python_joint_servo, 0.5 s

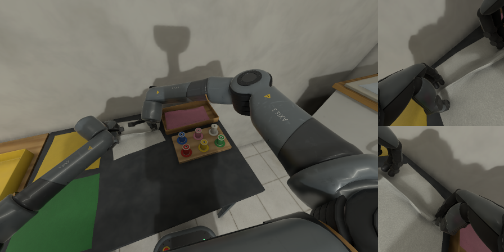R joints 88 24 -96 66 -117 51 -110, 634 68 8, 0 0 -100, 99 10 0, 0, tips 18 38 122, 24 50 123, 6 43 122, -14 43 56. L joints 24 52 -39 105 24 -66 56, 615 251 1, 3 1 -100, -99 -10 -3, 40, tips 16 -19 123, 26 -75 125, 6 -75 124, -13 -40 67. Torso joints 616. Base. Head -12 48. Camera 126 -16 553, 65 -14 -74, -21 -98 0
right.servo_j([1.539, 0.425, -1.671, 1.157, -2.049, 0.882, -1.911])
right.gripper.move(0.000)
right.move_thumb(0.018, 0.038, 0.122)
right.move_index(0.024, 0.050, 0.123)
right.move_middle(0.006, 0.043, 0.122)
right.move_ring(-0.014, 0.043, 0.056)
left.servo_j([0.426, 0.906, -0.688, 1.837, 0.415, -1.143, 0.973])
left.gripper.move(0.040)
left.move_thumb(0.016, -0.019, 0.123)
left.move_index(0.026, -0.075, 0.125)
left.move_middle(0.006, -0.075, 0.124)
left.move_ring(-0.013, -0.040, 0.067)
torso.move(0.616)
base.move(0.000, 0.000, 0.000)
head.move(-0.208, 0.839)

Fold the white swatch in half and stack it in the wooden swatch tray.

right.servo_j([1.539, 0.423, -1.671, 1.154, -2.049, 0.882, -1.912])
right.move_thumb(0.021, 0.064, 0.109)
right.move_index(0.023, 0.038, 0.117)
right.move_middle(0.006, 0.033, 0.115)
left.servo_j([0.425, 0.904, -0.689, 1.828, 0.424, -1.138, 0.969])
left.gripper.move(0.023)
left.move_thumb(0.017, -0.029, 0.122)
left.move_index(0.025, -0.067, 0.124)
left.move_middle(0.006, -0.068, 0.123)
left.move_ring(-0.013, -0.040, 0.062)
head.move(-0.207, 0.839)
